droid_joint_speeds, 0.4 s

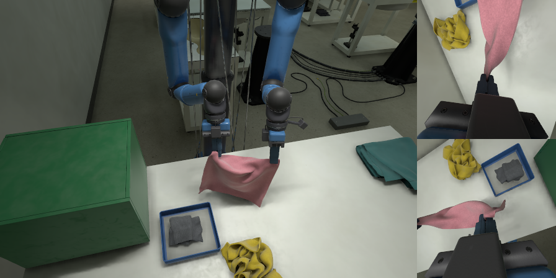R joints -19 -8 134 -9 -103 31, 418 -132 1090, 40 -2 -92, -25 -96 -9, 5. L joints -25 6 118 -8 -103 -90, 485 61 1082, 36 -2 -93, -86 37 -34, 5. Torso joints 840. Base. Camera 930 -285 1731, -67 15 -73, 22 98 1

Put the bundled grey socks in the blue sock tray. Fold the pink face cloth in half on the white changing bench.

[-0.02, 0.27, 0.02, -0.06, -0.12, -0.48, 0.96, 0.15, -0.05, 0.36, -0.03, -0.09, 0.25, 1.00, 0.000, 0.000, 0.000, 0.000]
